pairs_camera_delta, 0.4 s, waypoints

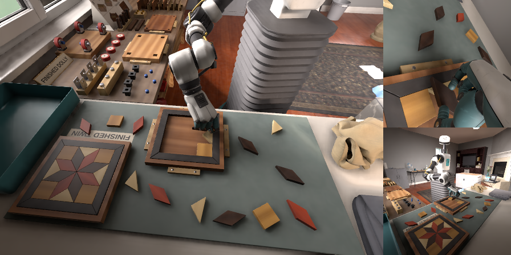R 45 -2 633, -1 63 77, 59 63 -50, 18, tips 18 24 106, 17 69 108, 6 45 63, -10 43 56, -22 42 51. Base. Camera 538, 1 -64 -77

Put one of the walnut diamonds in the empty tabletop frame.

position x=-17 y=+9 z=+4 rotation rx=-0.2 ry=-2.3 rz=-2.7 grip=-15 thumb thumb_x=+0 thumb_y=+8 thumb_z=-3 index index_x=+1 index_y=-8 index_z=-3 middle middle_x=+0 middle_y=+0 middle_z=+0 ring ring_x=+0 ring_y=+0 ring_z=+0 little little_x=+1 little_y=-1 little_z=+1 | base forward=+0 left=+0 turn_left=+0.0
